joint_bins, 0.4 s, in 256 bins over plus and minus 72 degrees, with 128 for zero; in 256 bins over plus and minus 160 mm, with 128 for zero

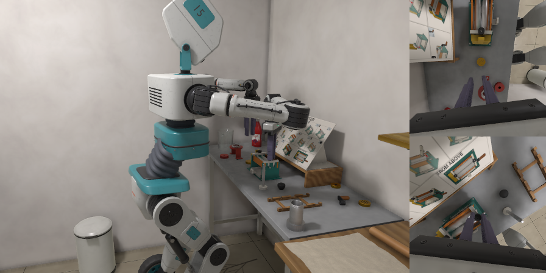R joints 79 41 -83 110 -98 93 125, 423 -157 108, 0 0 -100, -84 -55 0, 19. L joints 93 28 -91 91 -87 90 -29, 487 111 156, 0 -1 -100, -100 4 0, 26. Torso joints 274. Base. Camera -431 -1195 536, 43 87 -24, 90 -44 -1

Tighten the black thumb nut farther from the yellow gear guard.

127 127 130 127 127 129 197 68 128 128 128 128 128 128 128 52 128 128 128 128
